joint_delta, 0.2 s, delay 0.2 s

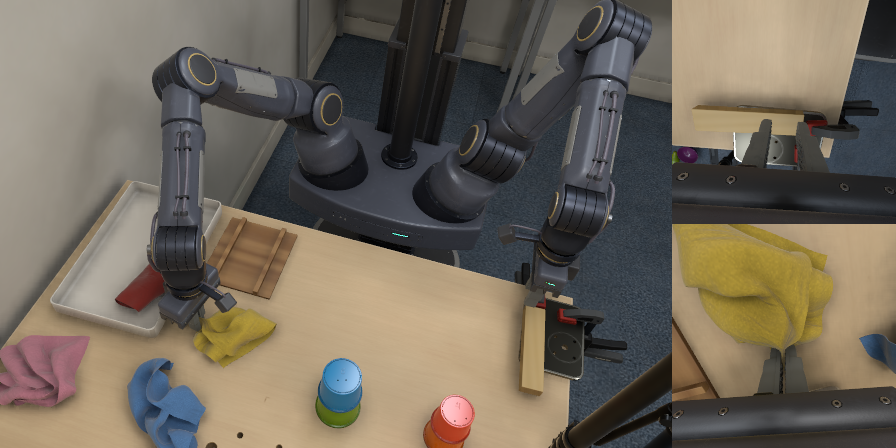R joints 19 48 31 74 -46 71 -58, 571 -244 17, 0 0 -100, 98 -18 0, 3. L joints 8 3 -3 111 -22 64 -90, 360 328 113, 0 0 -100, -100 -3 0, 26. Torso joints 326. Base. Camera 1049 124 988, -63 -16 -76, -31 95 6

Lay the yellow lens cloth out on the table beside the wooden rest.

R497490503502504507498501 B500500500
